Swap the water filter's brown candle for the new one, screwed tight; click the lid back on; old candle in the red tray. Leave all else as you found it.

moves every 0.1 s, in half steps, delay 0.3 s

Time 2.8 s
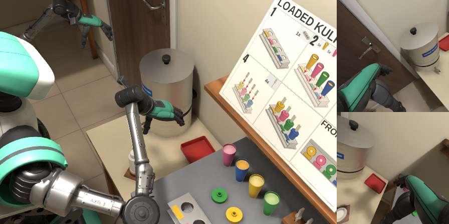C547 R489736455500600500588500548096t515488623i521606624m504606625r487607622l472604602e477722365 L422727560500600500412500452096t515512623i521394624m504394625r487393622l472396602e336731543

hold
R500506500 L500506500
R500520500e507504496 L502520499e504520501
R502538501e515518496 L502538501499500502500e509542504
R502554501499500502500e520534496 L502554501e514560504
R504560501e518542497 L503558503e513568501
R502552499e516544499 L502554499e511564501
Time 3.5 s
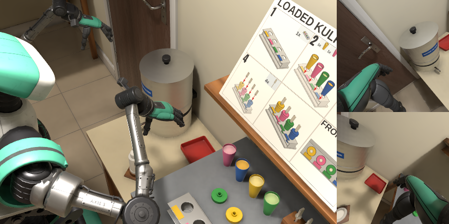C547 R488739454500600500588500548096t515488623i521606624m504606625r487607622l472604602e478722364 L422730560500600500412500452096t515512623i521394624m504394625r487393622l472396602e336733542

R498544501e518544503 L499544498e512558505
R498540501e518544505 L499540498e512556507
R500544500e518548505 L500544500e514558506
R500540500e519548507 L500540500e515556508
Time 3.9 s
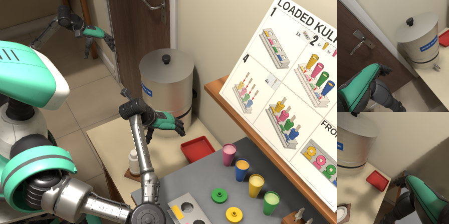C547 R489750455499600499588502548096t515488623i521606624m504606625r487607622l472604602e481730363 L423741560499600499412499452096t515512623i521394624m504394625r487393622l472396602e338746543

R500536500e521546507 L498538501e515554508
R498536499e521544507 L498536499e515554508
R498528499e521540509 L498528499e516550512
R498512499501500498500e520528511 L498512499501500498500e515536515
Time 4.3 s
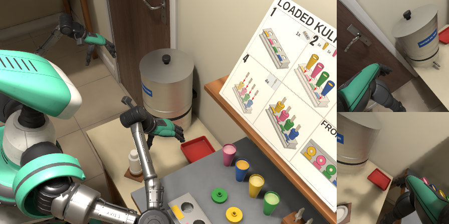C547 R489759455499600500588501548096t515488623i521606624m504606625r487607622l472604602e485739364 L423750560499600499412499452096t515512623i521394624m504394625r487393622l472396602e341758544

R498498499 L496500499
hold
L498496499
hold
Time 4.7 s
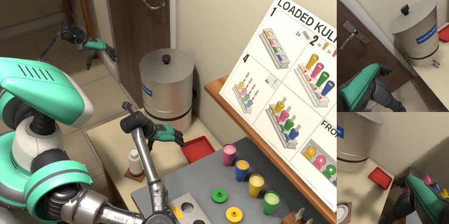C547 R489764455500600500588500548096t515488623i521606624m504606625r487607622l472604602e489747366 L423755560500600500412500452096t515512623i521394624m504394625r487393622l472396602e344768546

hold
hold
B505500500
B513500500
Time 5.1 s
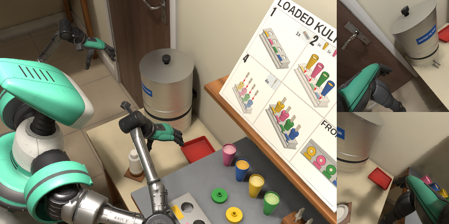C547 R488763454500600500588500548096t515488623i521606624m504606625r487607622l472604602e489747366 L422754560501600500412500452096t515512623i521394624m504394625r487393622l472396602e344768547

B520500500
B521501500
B516501500
R496496499
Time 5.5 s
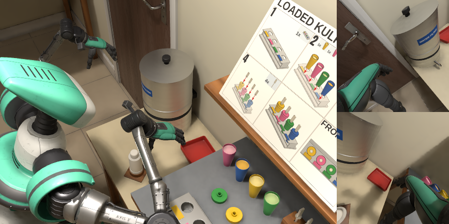C547 R491763456500600500588500548096t515488623i521606624m504606625r487607622l472604602e491747367 L425754561501600500412501452096t515512623i521394624m504394625r487393622l472396602e346768548

hold
hold
hold
hold
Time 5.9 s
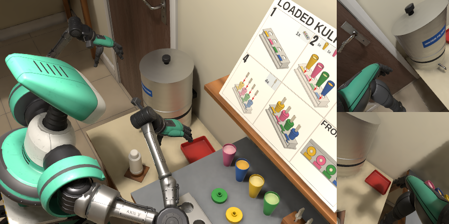C547 R496763459500600500588500548096t515488623i521606624m504606625r487607622l472604602e497747371 L430755564500600500412500452096t515512623i521394624m504394625r487393622l472396602e352768551

hold
hold
hold
hold
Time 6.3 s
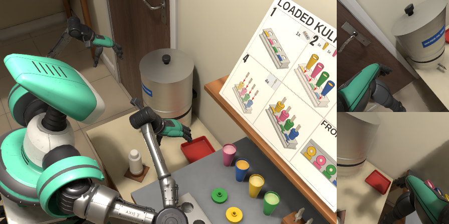C547 R496763459500600500588500548096t515488623i521606624m504606625r487607622l472604602e497747371 L430755564500600500412500452096t515512623i521394624m504394625r487393622l472396602e352768551

R500500500 L500500500
hold
Li501500500r500513502l500503502
Li502500500m501500500r500540494l502524507
Li502500500m502500500r502561468l506556494
Lr503551450l507561465
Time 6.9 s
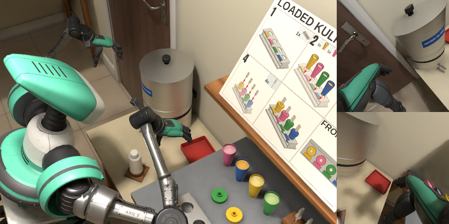C547 R496763459500600500588500548096t515488623i521606624m504606625r487607622l472604602e497747371 L430754564500600500412500452096t515512623i521394624m504394625r487393622l472396602e352768551

Lr502524453l504538454
Lr501505474l501509465
Lr500500491l500500488
Ll501500498
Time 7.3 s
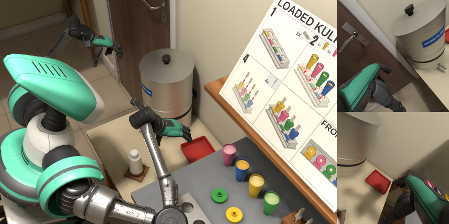C547 R496763459500600500588500548096t515488623i521606624m504606625r487607622l472604602e497747371 L430754564500600500412500452096t515512623i523394624m506394625r489455592l477452596e351768551

L502498499r500500499l501500498
L505496496500502500500
L511492495499504498500e510496506
L518488491499508498500e519496509
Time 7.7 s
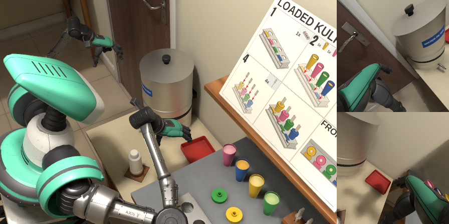C547 R496763459500600500588500548096t515488623i521606624m504606625r487607622l472604602e497747371 L430754564500600500412500452096t515512623i523394624m506394625r490460567l479462563e351768551

L525484487498510499500l500499499e524490512
L531478485498512499500e530484517
L534474482499514496500e530480517
L538472479499514496500e532476518
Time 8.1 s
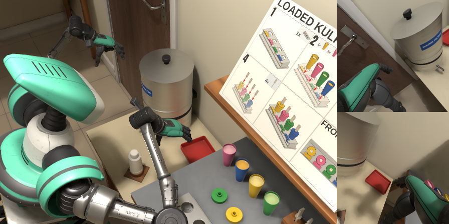C547 R496763459500600500588500548096t515488623i521606624m504606625r487607622l472604602e497747371 L433753563501600499410501456096t515512623i523394624m506394625r490460566l479462561e353767552

L538468479499514498500e533470520
L536464479499514498500e530466518
L532462481500514500500e530462517
L530462481502512499500e527460515
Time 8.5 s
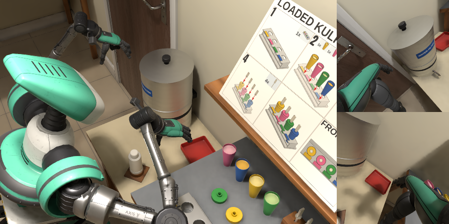C547 R496763459500600500588500548096t515488623i521606624m504606625r487607622l472604602e497747370 L440747559502600498407501465096t515512623i523394624m506394625r490460566l479461560e359762555

L524464483502510499500e520460513
L521466488500508500500e513460511
L516464491500506500500e513460509
L511468495502504501500e506462507
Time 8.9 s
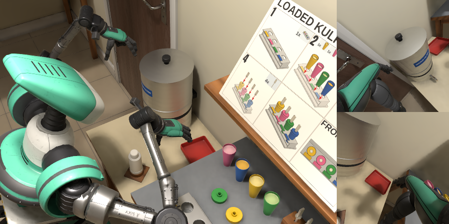C547 R496763459500600500588500548096t515488623i521606624m504606625r487607622l472604602e497747370 L447740555501600499404501474096t515512623i523394624m506394625r490460566l479461560e365754559

L507472496e499464504
L504476499e499468502
L502480499e501478502
L502486499500500500500e498480501
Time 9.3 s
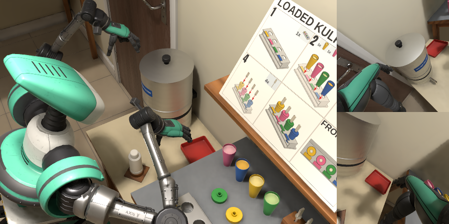C547 R496763459500600500588500548096t515488623i521606624m504606625r487607622l472604602e497747371 L450733553500600500403500478096t515512623i523394624m506394625r490460566l479461560e368746561

L500488500
hold
hold
hold
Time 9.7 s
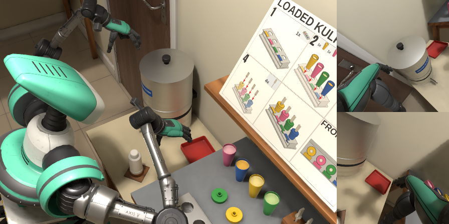C547 R496763459500600500588500548096t515488623i521606624m504606625r487607622l472604602e497747371 L451730553500600500403500478096t515512623i523394624m506394625r490460566l479461560e368741562

hold
hold
hold
hold
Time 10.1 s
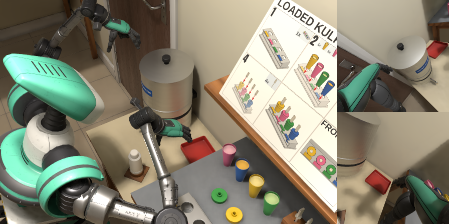C547 R496763459500600500588500548096t515488623i521606624m504606625r487607622l472604602e497747370 L450729553500600500403500478096t515512623i523394624m506394625r490460566l479461560e368740561

R499484513500498500500t500505501i500495501m500495500r500495500l500497502e506484513 Lt500495501i501508501m500505500
R498468530500494500500t500510501i500490501m500489500r500489500l500492504e512464526 Lt500490501i501514501m500511500
R498446551500490500500t500511501i500488501m500488500r500488500l500491504e516442543 Lt500489501i500514501m500512500
R496434566500486500500t500512500i500488500m500488500r500488500l501492504e514438558 Lt500487500i500512500m500512500
R496422574500484500500t500512500i500489500m500488500r500488500l501494503e510428564 Lt500488500i500511500m500512500
R495416578502484499500t500512500i500489500m500488500r500488500l500491502e504434572 L500498500t500488500i500511500m500512500
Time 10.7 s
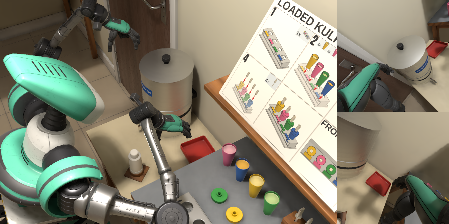C547 R496760461500600500587500549093t515493624i521600625m504601625r488601622l472601604e498744373 L451729553500600500403500478091t515507624i524403626m506399625r490460566l479461560e368740561

R495416578502484499500t500512500i500490500m500488500r500489500l500490502e499444575 Lt500487500i500510500m500512500
R496418580502482499500t500509500i500497500m500499500r500495500l500493500 Lt500490500i500505500m500507500
R496418580502482499500t500499500i500499500m500499500l500502499 Lt500497500i500504500m500505500
R496422582502482499500t500499500i500499500m500499500r500498500l499500498 Lt500498500m500504500
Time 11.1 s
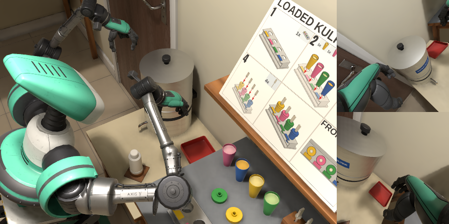C547 R495744478500600500581501559059t515510624i521583626m504584625r488584622l473587610e500730386 L450729553500600500403500478057t515490624i524420626m506417625r490460566l479461560e368740562

R495428587501480498500t501511498i500492499m500494499l500497499 Lt500498500i500504500m500503500
R495438593501478498500t500502500i500498500m500498500l500500499 Lt501487498i499507499m500506498r500499498l500500498
R495450601502476499500t500508499i500495499m500497499l500498500e462458579 Lt500499500i500500499m500501500r500499500l501500500
R497464605502474499500t499496500i500502500m500500501e456456579 Li500497500m501499500r500500501
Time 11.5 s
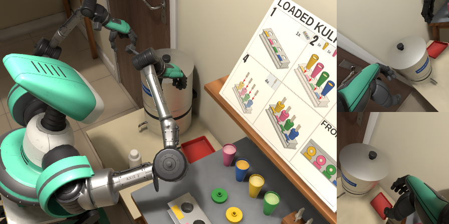C547 R494728494499600500573501569052t515513624i521580626m504580625r488579622l473583609e497720402 L451729553500600500403500478044t515484624i524425626m506424625r490460566l479461560e368740561

R496478609502472499500t500497500 Ll500500501
R496492611501470498500
R495510607502472499500e439486578
R496522597502476499500e436482568 L500500500
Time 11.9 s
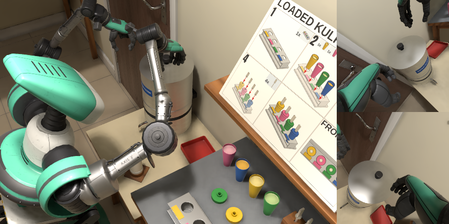C547 R493718515500600499559501580043t515519624i521576625m504577625r488578622l472581609e490711419 L451729553500600500403500478040t515481624i524426625m506425625r490460566l479461560e368740562

R501526568504484499500e455488546
R501526539e479496521
R502520516
hold
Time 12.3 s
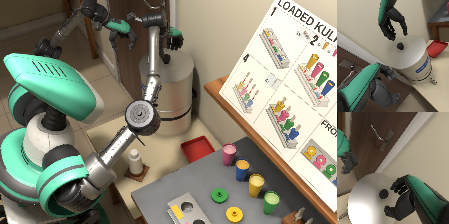C547 R492720536499600498543502590047t515516624i521578625m504578626r488578622l472580609e477707436 L451729553500600500403500478042t515482624i524425625m507425625r490460566l478461560e368740562

R500502500
hold
hold
R496518501t500504500i500496500m500494499r500495500l500495500
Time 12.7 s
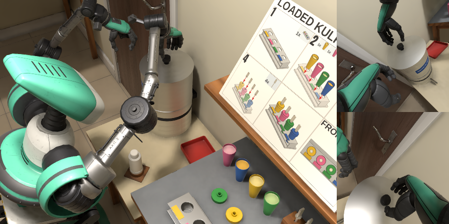C547 R492724539500600500542500591047t515516624i521578625m504578626r488578622l472580609e474707439 L451729553500600500403500478042t515482624i524425625m507425625r490460566l478461560e368740562

R494538502e517506487 L500496500
R496544501499500498500t500504500i500496500m500494499r500495500l500495500e520512488
R498532501t500504500i500496500m500495500r500495500l500495500e514512492 L500496500
R498520501i500496500m500496500r500495500l500495500e509510495 L499496498
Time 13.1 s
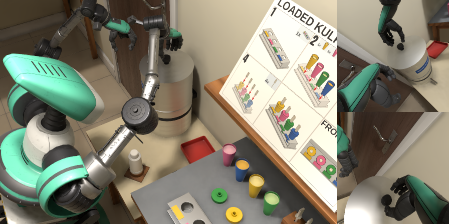C547 R492726539500600500542500591043t515518624i521576625m504575625r488576622l472578609e475707438 L451729553500600500403500478042t515482624i524425625m507425625r490460566l478461560e368740562

R500510500t500503500i500496500m500496500r500495500l500495500
Rt500503500i500496500m500496500r500495500l500495500 L499496498
Rt500503500i500496500m500496500r500495500l500495500 L498496501
Rt499498500i500496500m500501500r500495500l500495500
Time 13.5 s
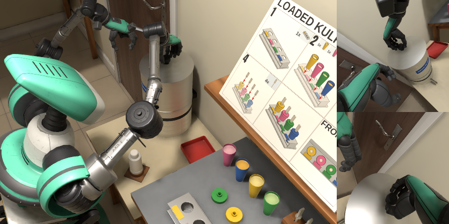C547 R492732539501600500542500591033t515522624i521571625m504569625r488569622l472571609e478709436 L451729553500600500403500478042t515482624i524425625m507425625r490460566l478461560e369740562

Ri500496500m500501500r500495500l500495500 L500496500
Rt500506499i500499499m500498499r500498500l500498500
R498500499t501519496i500493498m500494499
Rt502521495i500492497m500494498
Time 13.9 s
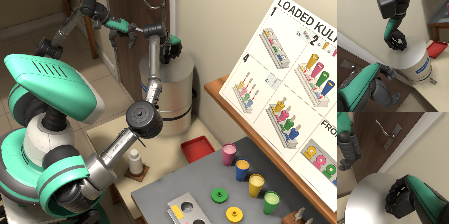C547 R492732539501600500542500591030t515522624i521567625m504567625r488563622l472565609e478710436 L451728553500600500403500478042t515482624i524425625m507425625r490460566l478461560e370740562

R500498500t502521494i499489497m500493498
R500488500t502521494i499488497
R500474500t502522494i499488497m501491498r500499500l500499500
R499454496t502526492i499486496m501490497
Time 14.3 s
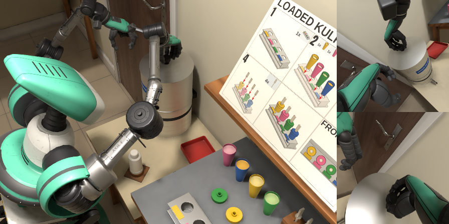C547 R492733539501600500542500591026t515525624i521566625m504567625r488562622l472564609e478710436 L451728553500600500403500478042t515482624i524425625m507425625r490460566l478461560e370740562

R496444487500502500500t502528490i499484495m501489496
R495452452500508500500t502521493i500487496m500491496
R492466415500512500500t502524492i500485495m500490496
R493480388500516500500t502527490i499483494m501489495
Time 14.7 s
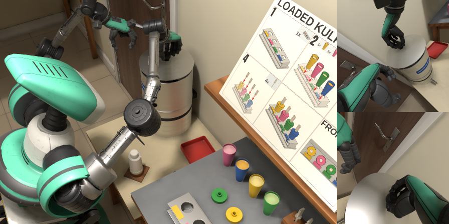C547 R492727539500600500542500591026t515526624i521566625m504567626r488561622l472563609e476708437 L451728553500600500403500478042t515482624i524425625m507425625r490460566l478461560e370740562

R493486379500516500500t502530489i499482494m501488495
R491490380501516502500
R489492380499516502500
R489492380498516501500
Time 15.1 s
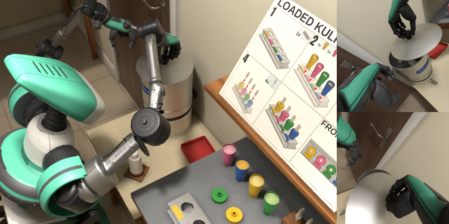C547 R490721522501600500550499587025t515526624i521566625m504567626r488561622l472563609e483703424 L451728553500600500403500478042t515482624i524425625m507425625r490460566l478461560e370740562

R488490379498516501500
R490490378498516501500
R493492379499518502500e501500400
R497492380498518501500
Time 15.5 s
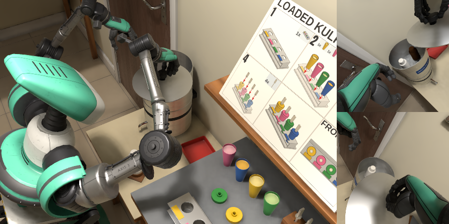C547 R488720498501600501559499580025t515526624i522566625m504567626r488561622l472563609e491702402 L451728553500600500403500478042t515482624i524425625m507425625r490460566l478461560e370740562

R503492379498516501500
R512494380498516501500
R518494381499516502500
R525496383499516502500
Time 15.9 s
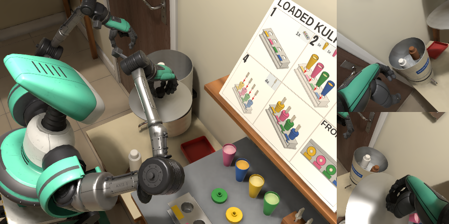C547 R487718474501600501569498573025t515526624i522566625m504567626r488561622l472563609e491703382 L451728553500600500403500478042t515482624i524425625m507425625r490460566l478461560e370740562

R529496384498516501500e470532409
R536496386498516501500e465534414
R542496386498516501500e463538421 L500500500
R550498390498516501500e464540431 L514500504500504500500
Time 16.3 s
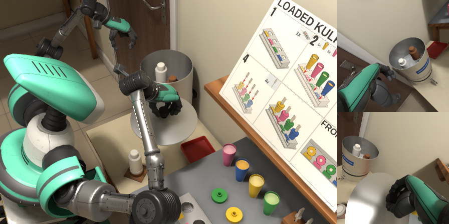C547 R491717451500600501576499565025t515526624i522566625m504567626r488561622l472563609e488709362 L451728553500600500403500478042t515482624i524425625m507425625r490460566l478461560e370740562

R553500393498516501500e461540436 L530500510500510500500
R555500395498516501500 L551500517500516500500
R557498394498516501500 L560500522500518500500
R557496394498516501500 L555500520500516500500
